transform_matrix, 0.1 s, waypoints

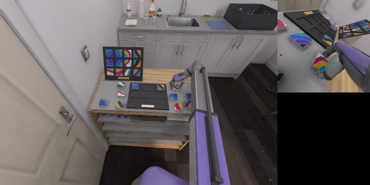R 776 234 31, 0 0 -100, -39 92 0, 51, tips 15 14 122, 24 79 123, 6 79 123, -8 30 76, -17 32 67. Base. Camera 26 206 751, 58 29 -76, 45 -90 0
matrix: -0.922 -0.388 0.002 0.776 -0.388 0.922 -0.002 0.234 -0.001 -0.002 -1.000 0.031; gripper: 0.051; thumb: 0.015 0.014 0.122; index: 0.024 0.079 0.123; middle: 0.006 0.079 0.123; ring: -0.008 0.030 0.076; little: -0.017 0.032 0.067
base: 0.000 0.000 0.000

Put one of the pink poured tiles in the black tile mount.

matrix: -0.925 -0.379 0.003 0.775 -0.379 0.925 0.001 0.233 -0.003 0.000 -1.000 0.053; gripper: 0.036; thumb: 0.016 0.029 0.119; index: 0.023 0.069 0.122; middle: 0.006 0.069 0.121; ring: -0.008 0.029 0.070; little: -0.016 0.031 0.061
base: -0.001 0.000 0.000
